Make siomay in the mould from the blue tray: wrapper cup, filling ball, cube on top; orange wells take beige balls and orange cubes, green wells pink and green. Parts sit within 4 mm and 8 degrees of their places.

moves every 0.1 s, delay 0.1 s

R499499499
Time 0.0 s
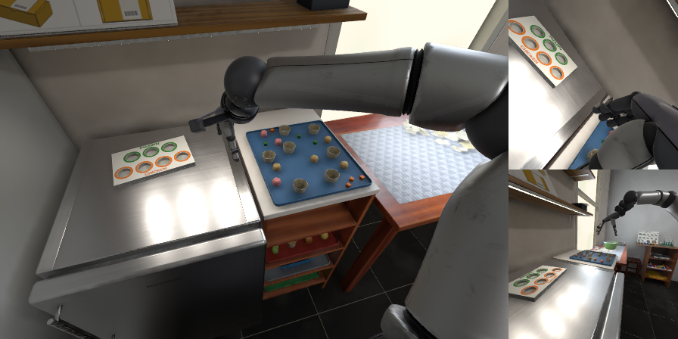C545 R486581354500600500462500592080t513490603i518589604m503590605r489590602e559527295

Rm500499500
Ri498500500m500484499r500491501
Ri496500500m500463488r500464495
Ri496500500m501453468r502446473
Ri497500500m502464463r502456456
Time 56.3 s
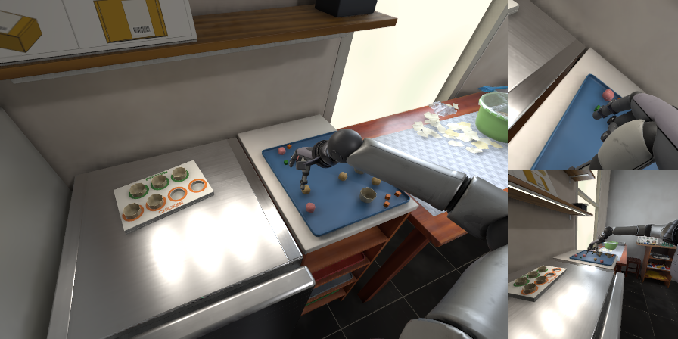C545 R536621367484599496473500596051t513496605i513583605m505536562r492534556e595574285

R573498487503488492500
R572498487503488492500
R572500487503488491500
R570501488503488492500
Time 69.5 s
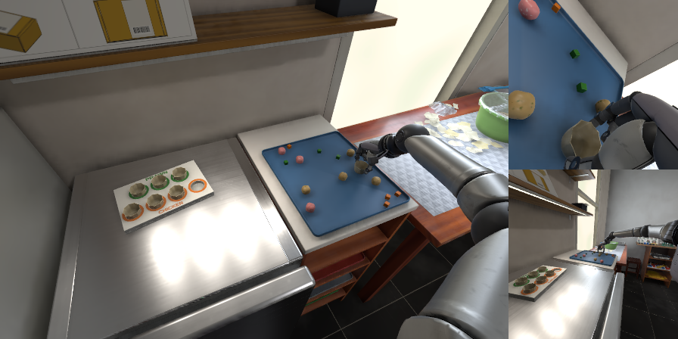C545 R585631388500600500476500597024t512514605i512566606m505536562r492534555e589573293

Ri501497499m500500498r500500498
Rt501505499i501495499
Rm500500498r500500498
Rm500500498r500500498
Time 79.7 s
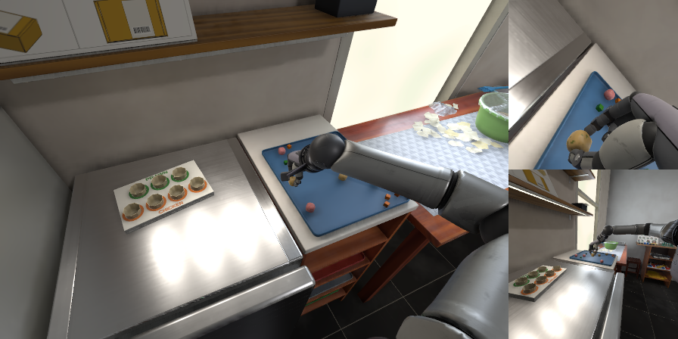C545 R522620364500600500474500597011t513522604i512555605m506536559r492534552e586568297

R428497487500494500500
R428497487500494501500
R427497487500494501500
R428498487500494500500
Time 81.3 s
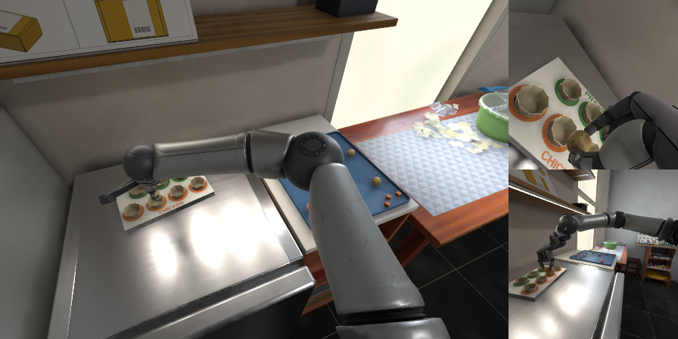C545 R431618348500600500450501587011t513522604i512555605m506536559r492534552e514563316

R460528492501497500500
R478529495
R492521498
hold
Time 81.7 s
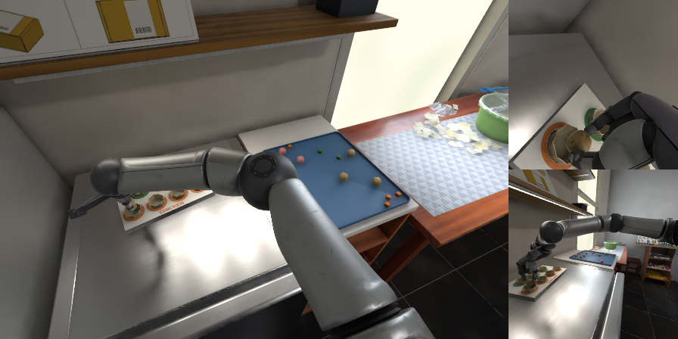C545 R419625346501600500448501585011t513522604i512555605m506536559r492534552e505568313

hold
hold
hold
hold
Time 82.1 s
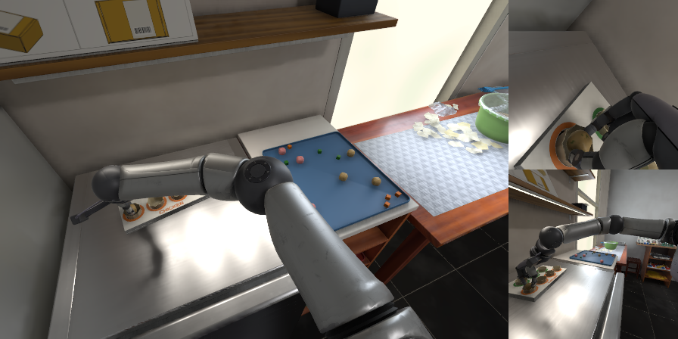C545 R418628346500600500448500585011t513522604i512555605m506536559r492534552e503569313

hold
hold
hold
Rt500502500i500498500
R500499499t500499500i500499500
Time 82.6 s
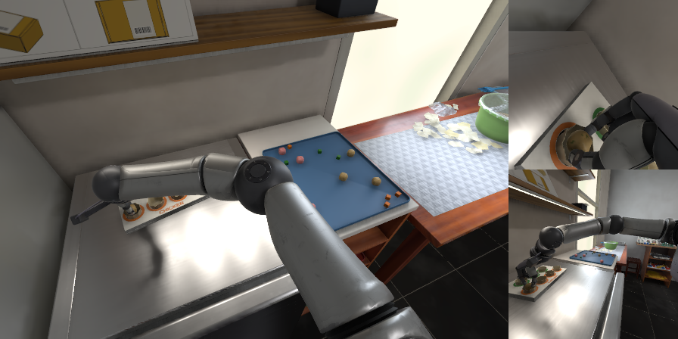C545 R418628346500600500448500585011t513522604i512555605m506536559r492534552e504569313

Rt500498500i500502500
R501497499t500497500i500503500
R503488499t500496500i500504500
R508479500t500493500i500509500m500500501r500500501e511491504
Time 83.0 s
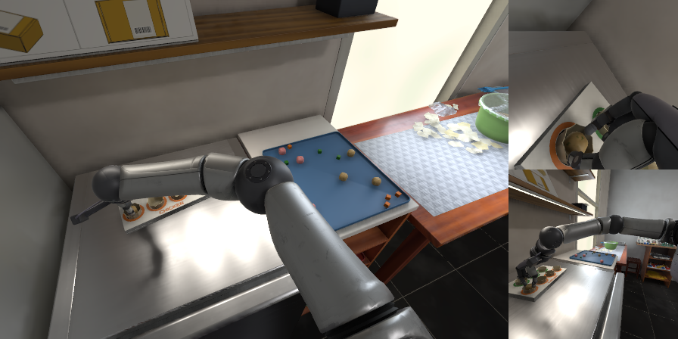C545 R418628346500600500448500585015t512519604i513557606m506536559r492534552e504569313

R524475504500502500500t500485500i500516500m500500502r500500502e526487509
R542478509500503500500t500488500m500500503e542486514
R558485512500505500500r500500502e555485515
R566491514500505500500e561488513
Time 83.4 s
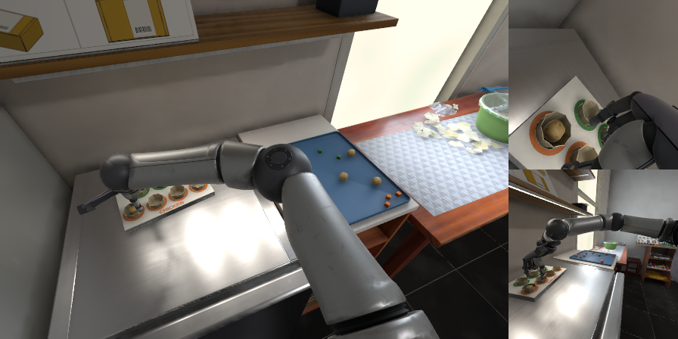C545 R426621348500600500449500586035t512506605i512572606m506536561r492534554e511565315

R569496514500506500500m500500501e563491509
R570499514500506500500e563494505
R570500514499506500500e563497501
R570500514499506500500e562499497
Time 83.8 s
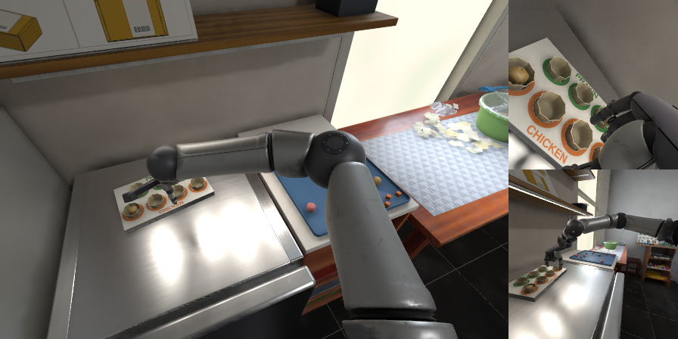C545 R448619353500600501455499589037t512505604i512574606m506536562r492534555e530561319

R570500514500506499500e560501493
R570500514500506499500
R570500514500506499500
R570500514500505500500
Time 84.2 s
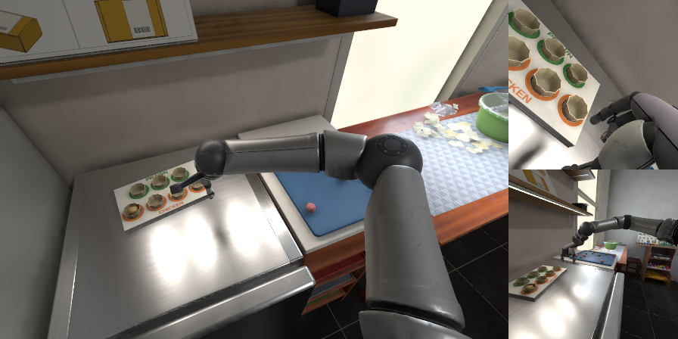C545 R474620359500600500462500592038t512504604i512574606m506536562r492534555e554562316

R569500514500505500500
R569501514500506500500e551510476
R569500514500506499500e548513474
R570501514500506499500e545514472
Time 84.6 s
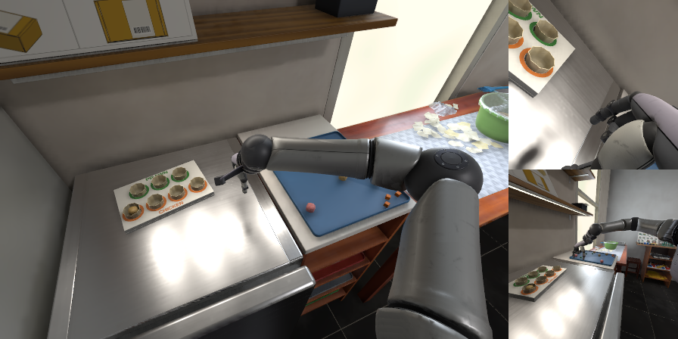C545 R493620363500600500467499594038t512504604i512574606m506536562r492534555e567563311

R570500514500506499500
R570500514500506500500
R569500514500506500500
R569500514500506500500
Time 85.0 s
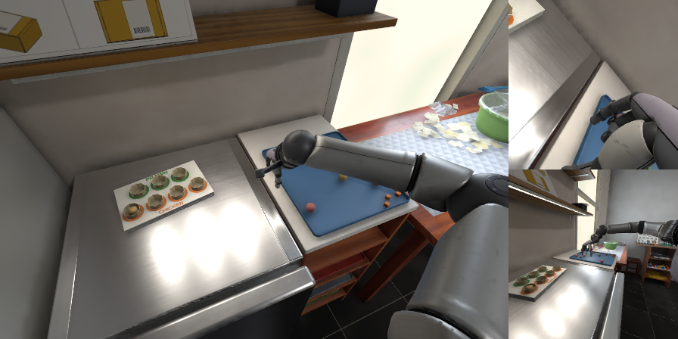C545 R516620368500600500473500596038t512504604i512574606m506536562r492534555e581567301

R570500515500506500500
R570500515500506500500
R570501515500506499500
R569501515500506499500
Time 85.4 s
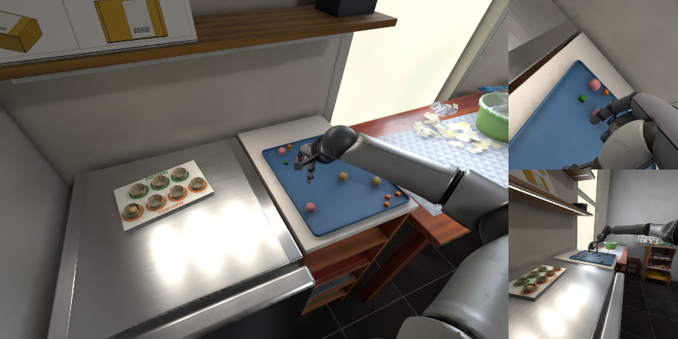C545 R541621374500600500480500598038t512504604i512574606m506536562r492534555e591571291

R569502515500506500500
R567502514500505500500
R557505512500504500500
R545507509
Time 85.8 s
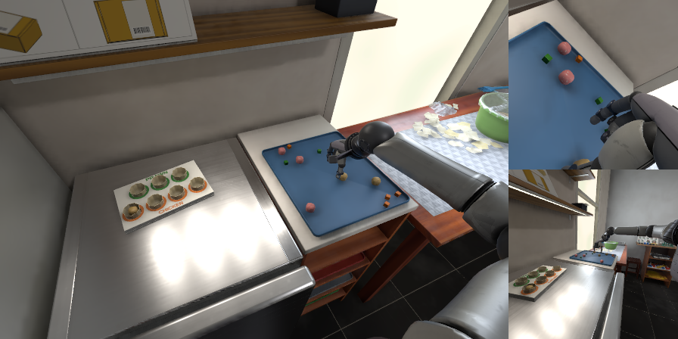C545 R562622378499600500486500599038t512504604i512574606m506536562r492534555e594573286

R528506505
hold
hold
hold
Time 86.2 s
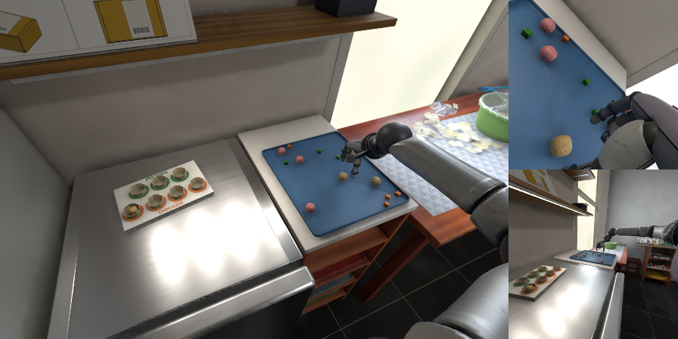C545 R569624380500600500487500599038t512504604i512574606m506536562r492534555e595574285

hold
hold
hold
R498499500
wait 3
R497511499t500504500i500497500
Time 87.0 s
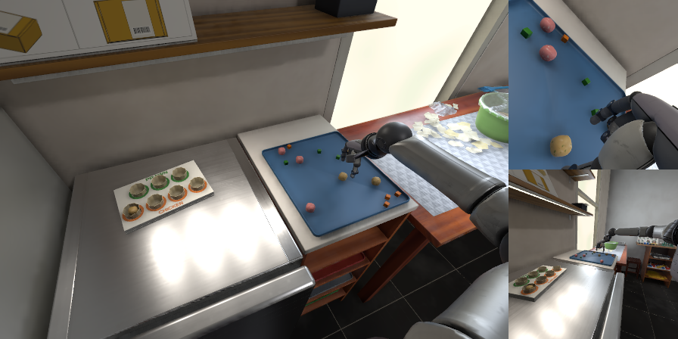C545 R569624380500600500487500599038t512504604i512574606m506536562r492534555e595574285

R496522498t500512500i500490500
R496527498i500490500
R498523499t500510500i500490500
R499514499t500509500i500491500
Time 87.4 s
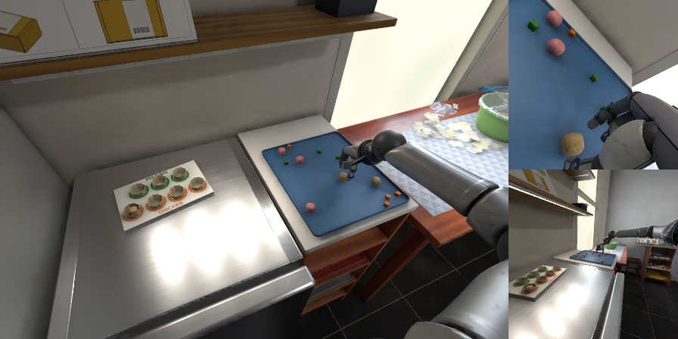C545 R568631379500600500487500599021t512516605i512563606m506536562r492534555e594574286

Rt500508500
R499502499t500503500i500494500
Rt500501500i500497500
Rt501502499i501495499m500500499
Rt501503499m500500498r500500498
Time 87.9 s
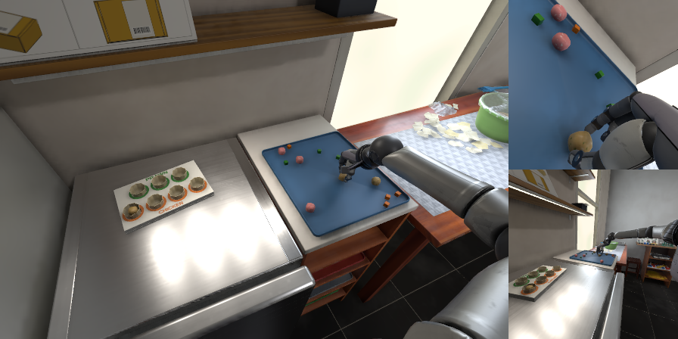C545 R568632380500600500487500599013t512521605i512557606m506536562r492534555e594574286

Rt501505499i501494499
Rt500505499i500495499m500500498r500500498
Rm500500498r500500498
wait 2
R498487499
R495475499
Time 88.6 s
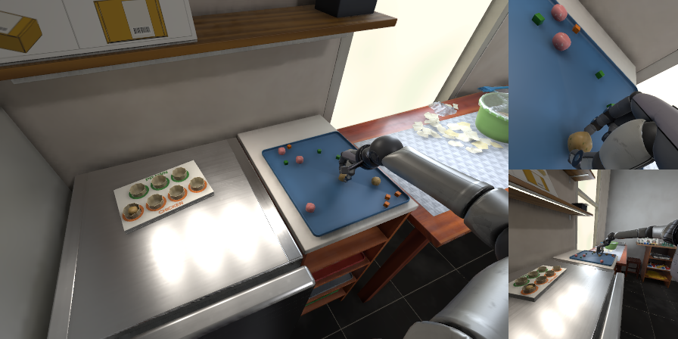C545 R568633380500600500487500599012t513521604i512555606m506536559r492534552e594574286

R480464496500496500500
R463462493500492500500
R446470489500487500500
R435481487500484499500
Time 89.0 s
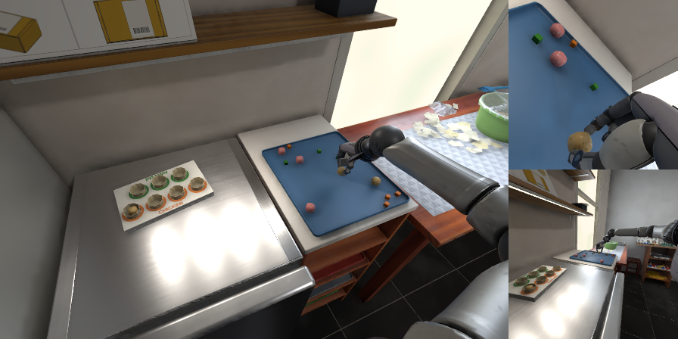C545 R561622378500600500482500598012t513521604i512555606m506536559r492534552e594573287

R428490486500482500500
R426495486500482500500e487493519
R425497485500482500500
R425498485500482500500
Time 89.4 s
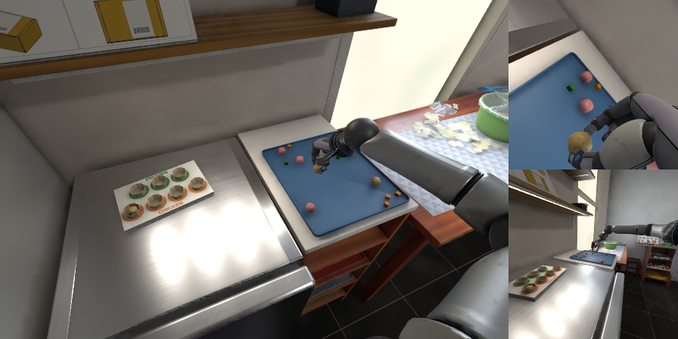C545 R542619375500600500466500594012t513521604i512555606m506536559r492534552e591571290

R425498485500482500500
R425498485500482501500
R425499485500481500500
R425498485500481500500e465490529
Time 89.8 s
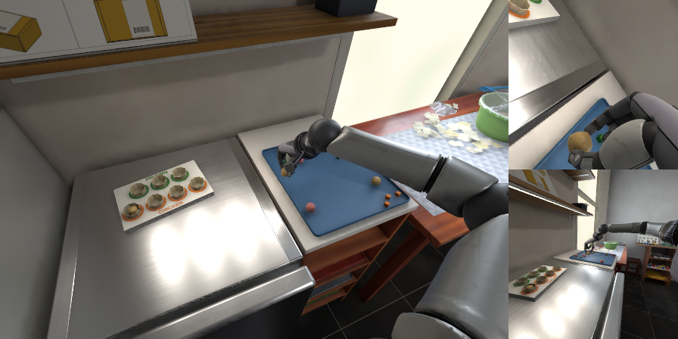C545 R519618370500600500448500585012t513521604i512555606m506536559r492534552e584567299

R425498485500482500500e463493528
R425498485500482501500
R424498484500482501500
R425497485500482501500
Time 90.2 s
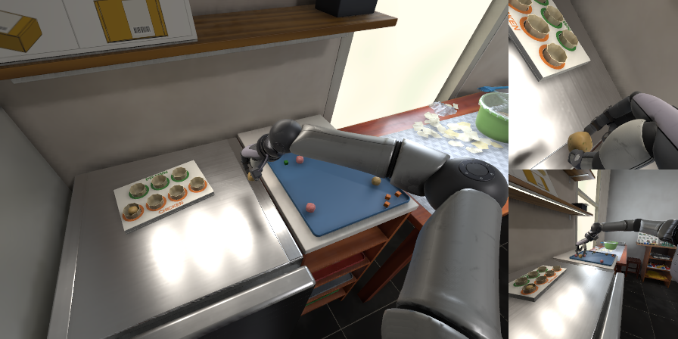C545 R492618365500600500430500571012t513521604i512555606m506536559r492534552e569564310

R425497484500482500500e449496522
R425497485500482500500e446501520
R425498485500481500500
R425498485500481501500
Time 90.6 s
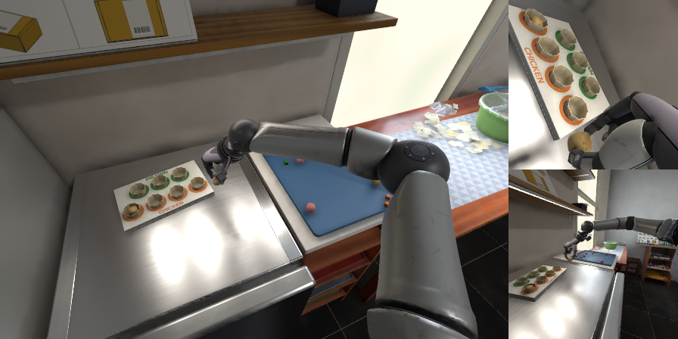C545 R471617362501600500418501558012t513521604i512555606m506536559r492534552e556563315

R425499484500482501500
R426501484500482501500e435511506
R430509485501484500500e436518502
R438520487501486500500e441523498
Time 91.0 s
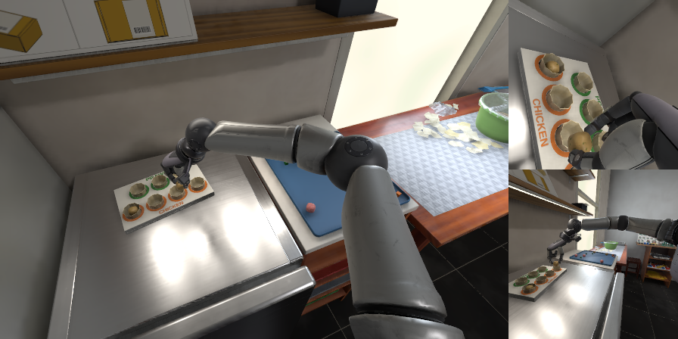C545 R447617357500600499408500540012t513521604i512555606m506536559r492534552e536564319

R457527490501490500500
R476530494
R490521496500498501500
R497512498
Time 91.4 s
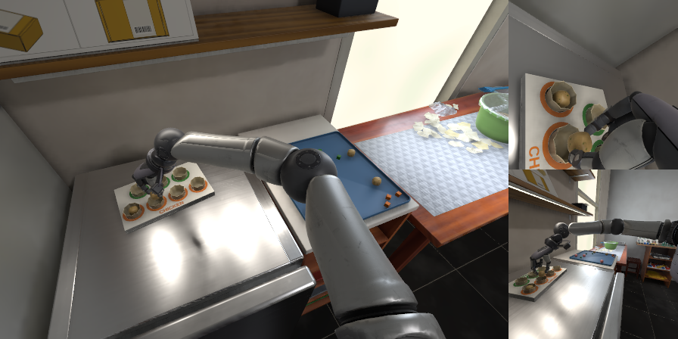C545 R432625354501600500404501528012t513521604i512555606m506536559r492534552e521571319

hold
hold
hold
hold
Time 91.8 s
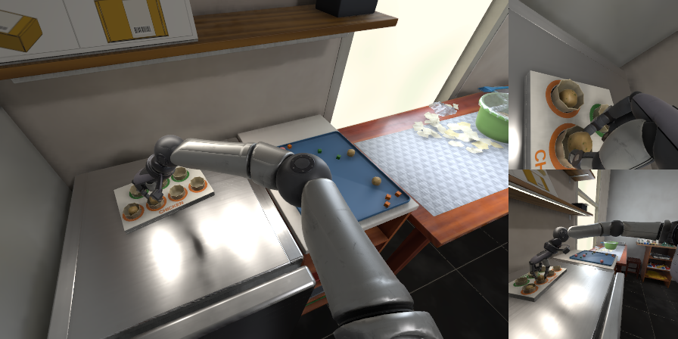C545 R431628354500600500404500527012t513521604i512555606m506536559r492534552e520573319

hold
R501500499
hold
hold
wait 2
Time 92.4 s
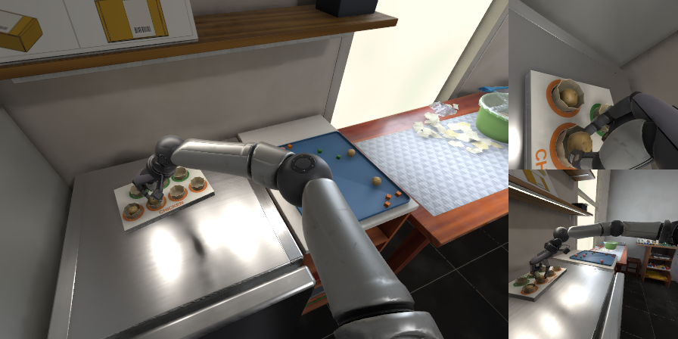C545 R431628354500600500404500527012t513521604i512555606m506536559r492534552e521573319

Rt500502500i501498500
R500499499t500499500i500499500
Rt500498500i500502500
R500497499t500497500i500503500
R503488499t500497500i500504500
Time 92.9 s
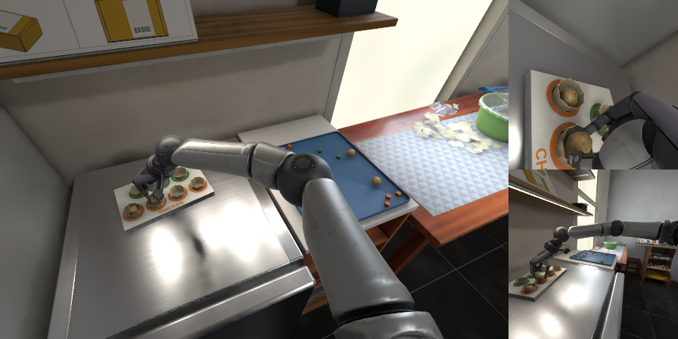C545 R431628354500600500404500527014t512519604i513556606m506536559r492534552e521572319

R509478500t500493500i500509500m500500501r500500501
R527475503500503500500t500485500i500516499m500500502r500500502
R546478505500506500500t500488500m500500503r500500503e547484503
R562485507500508500500e561487501
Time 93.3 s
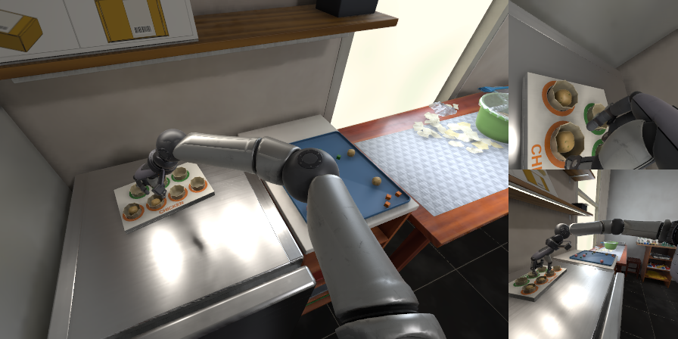C545 R434623354500600500404500528026t512512605i513566606m506536559r492534552e524569319

R570492508500509500500e567492497
R574497508500509500500r500500501e567496493
R574499508500510500500
R574500508500510499500m499500501
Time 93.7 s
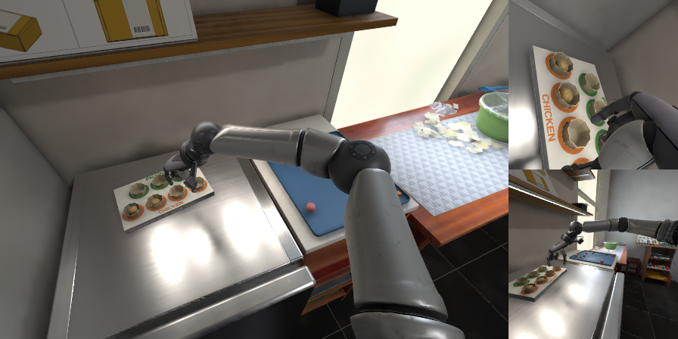C545 R455619357500600500407499537038t512505604i513574605m506536562r492534555e544566319

R574500508500510499500
R574500508500510499500e556504477
R574500508500510500500e555507473
R574500508499510500500e551510471
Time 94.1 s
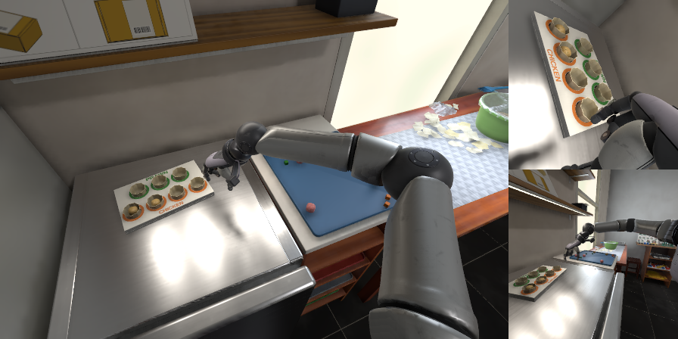C545 R479620360500600501412500547038t512504604i513574605m505536562r492534555e563566313

R575500508499510500500i500499500
R574500508500510500500
R574500508500510499500
R574500509500510499500
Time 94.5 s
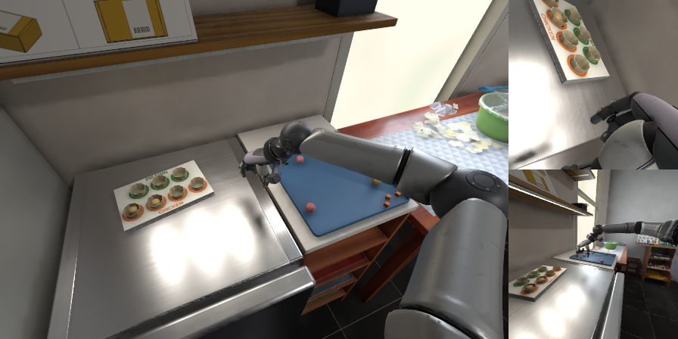C545 R506620364499600500418499558038t512504604i513574605m505536562r492534555e582569301

R574500509500510499500
R574500509500510500500
R574500509500510500500
R574501509500510500500
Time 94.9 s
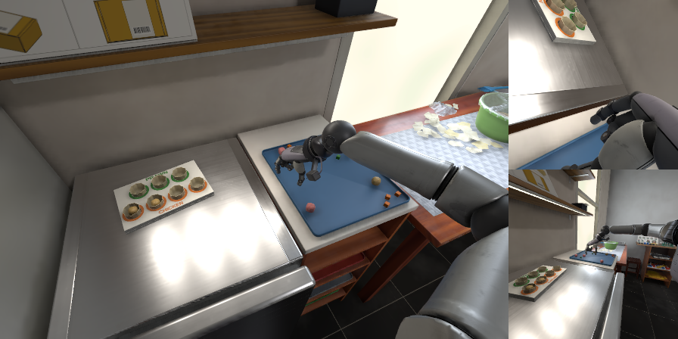C545 R527620367500600500424500565038t512504604i513574605m505536562r492534555e589571293

R575501509500510499500
R575500509500510499500
R575500509500510499500
R574500509500510500500
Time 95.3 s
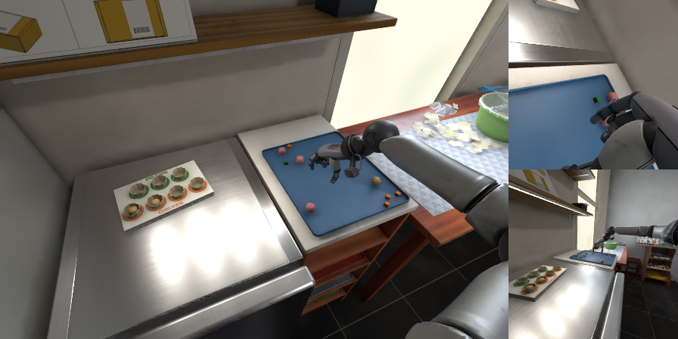C545 R551621370500600500432500573038t512504604i513574605m505536562r492534555e595574285

R574501509500510500500
R573501509500510500500
R571502508500509499500
R561505507500507499500
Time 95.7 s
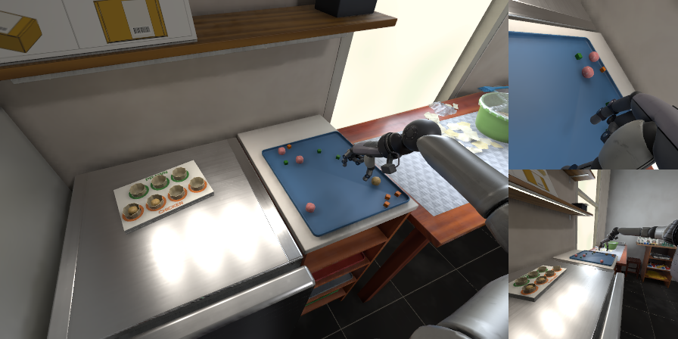C545 R575621373499600500441500580038t512504604i513574605m505536562r492534555e596575282

R548508505
R530507503
R515503502
R505500501500501500500
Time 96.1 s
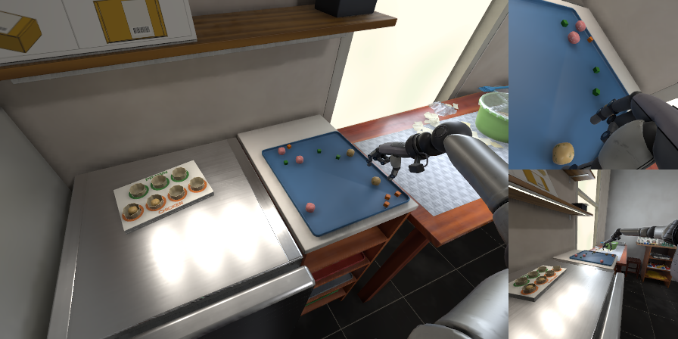C545 R592623375500600500445500584038t512504604i513574605m505536562r492534555e595574284

hold
hold
hold
R499499499
hold
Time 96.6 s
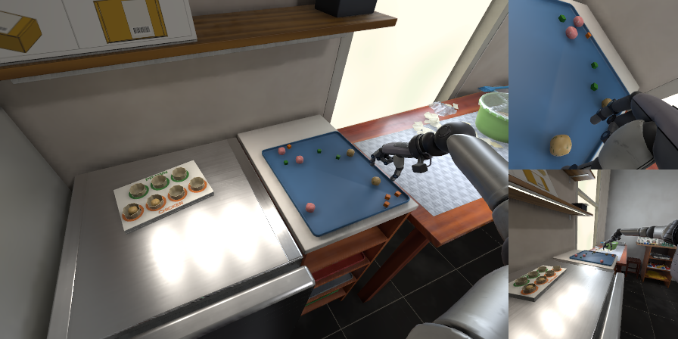C545 R593624375500600500446500584038t512504604i513574605m505536562r492534555e595574285

R499506498t500508500i500490500
R497517498t500511500i500486500
R497525497t500511500i500487500
R497525498t500510500i500489500
R498518498t500509500i500496500
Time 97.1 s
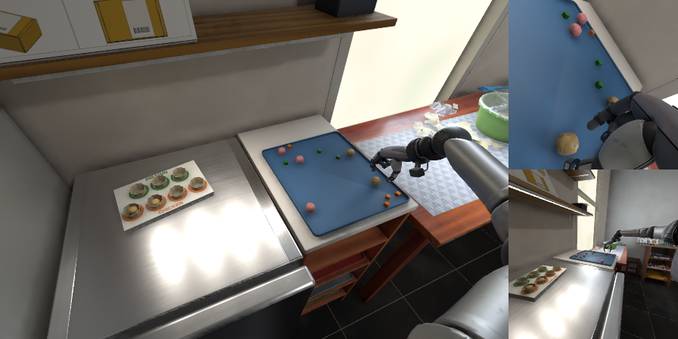C545 R593629375500600500446500584021t512515605i513561605m505536562r492534555e595575285

Rt500508500i500496500
Rt500504500
Rt500501500
Rt500502499i500497499m500501498r500500499
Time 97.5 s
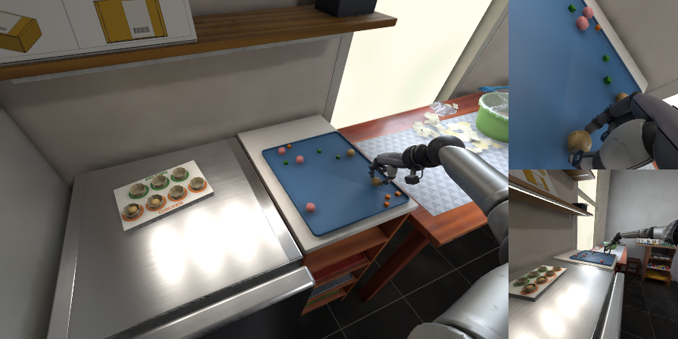C545 R593632375500600500446500584012t512522605i513557605m505536562r492534555e595575285

Rt500503499i500495499m501500498r500500498
R499500500m501500498
Rm500500498r500500498
Rt501504499
Rm500500498
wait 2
R498488499
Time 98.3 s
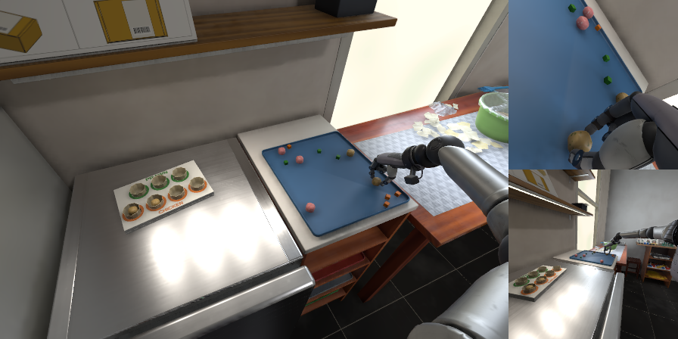C545 R593632375500600500446500584012t513522604i512556605m506536558r492534552e595575285

R495476499
R480465498501497500500
R464462496500494500500
R447470495500492500500
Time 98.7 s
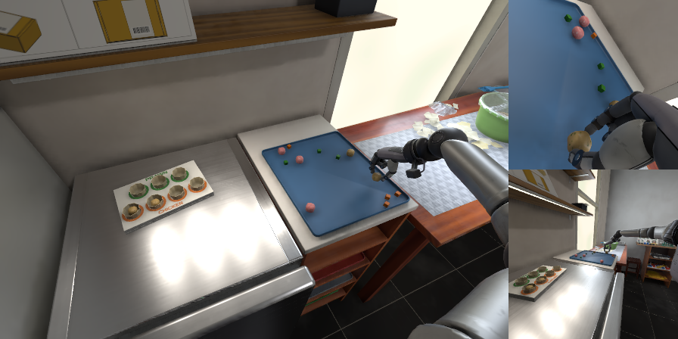C545 R589626375500600500445500583012t513522604i512556605m506536558r492534552e595575284

R435480494500490499500
R429490493500489500500
R426495493500488500500t499503499r499501499
R425497493500488500500
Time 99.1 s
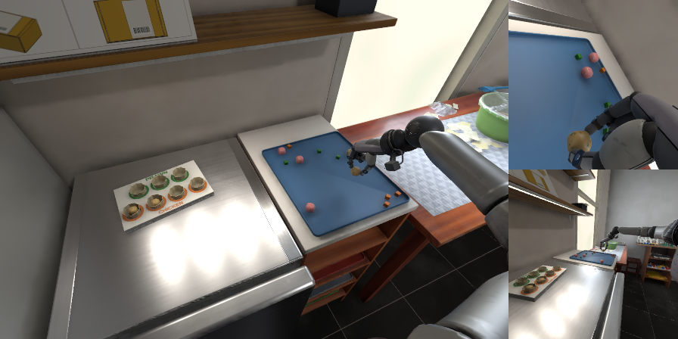C545 R570619373500600500436500577012t513522604i512556605m506536558r492534552e596574283

R425497493500488500500
R425498492500488500500
R425498492500487501500e486495523
R425498492500487501500e482495525
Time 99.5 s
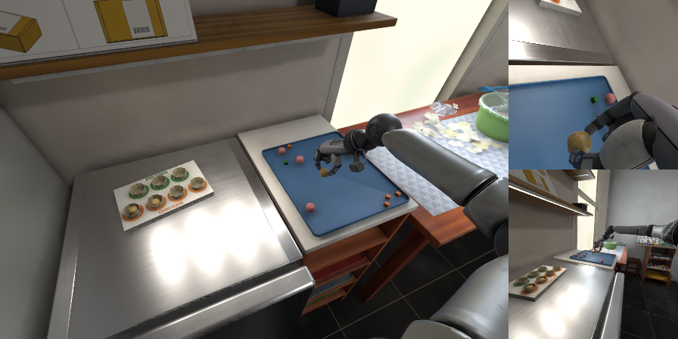C545 R546619371501600500426501568012t512521604i512556605m506536558r491535552e593572288

R425498492500487501500e479496527
R425498493500488500500e474493530
R425498493500488500500
R425498492500488500500
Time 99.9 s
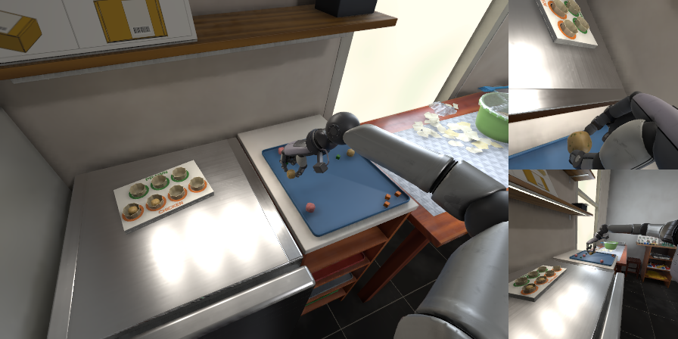C545 R519618369500600500417500555012t512521604i512556605m506536558r491535551e584570299

R425498492500488501500
R425498492500488501500
R426498492500488500500
R426497493501488500500e453495527
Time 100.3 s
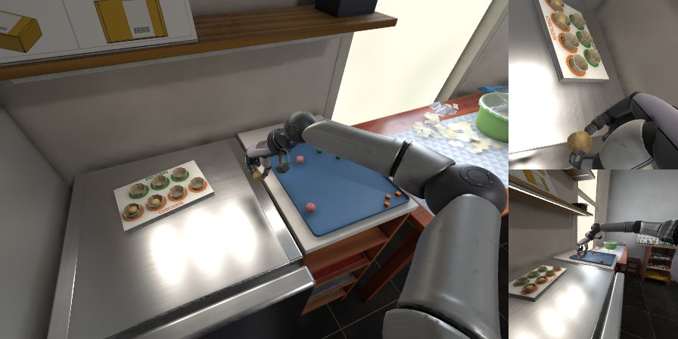C545 R496618367500600500410500544012t512521604i512556605m506536558r491535551e572567309

R425497492501488500500e448498526
R425497492500488500500e445500523
R425498492500488500500e441500520
R425498492500488501500e439502516
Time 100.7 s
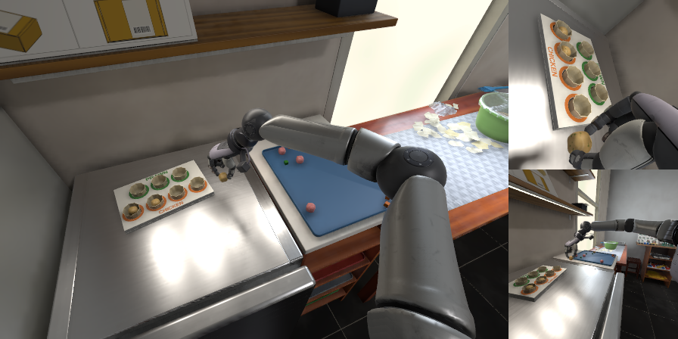C545 R472617365501600500405501531012t512521604i512556605m506536558r491535552e554566316

R426501492501488501500t501504500e437506512
R431510492501489501500e439513508
R440520493501491500500
R458528495500494500500
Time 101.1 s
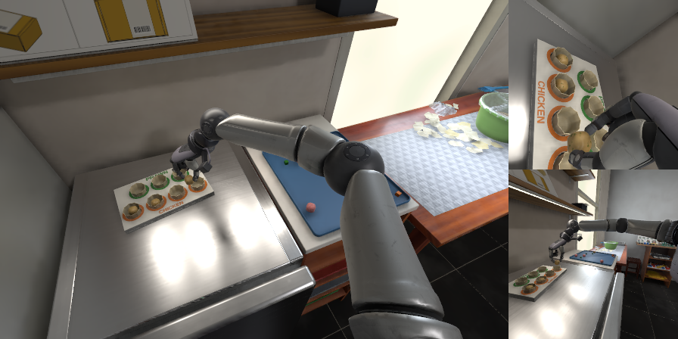C545 R450620363500600500402500519012t512521604i512556605m506536558r491535551e535569320

R476529496
R490521498
hold
R499504499
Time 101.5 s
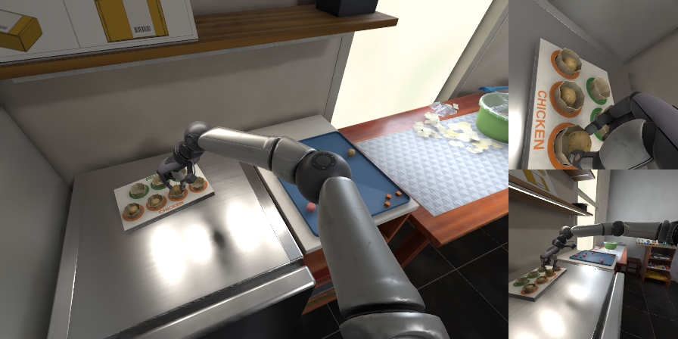C545 R444627362500600500401500516012t512522605i512556605m506536558r491535551e529572320

hold
hold
hold
R500499499t500502500i500498500
